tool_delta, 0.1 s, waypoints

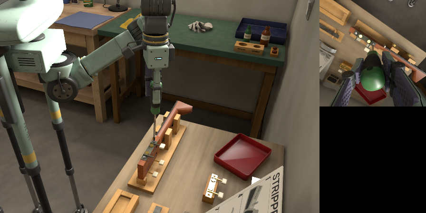R -3 412 663, 1 100 -4, -19 4 98, 33. Base. Camera 689, 1 57 82, 100 -3 0

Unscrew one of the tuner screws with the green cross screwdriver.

R502501504499500561491 B500500500
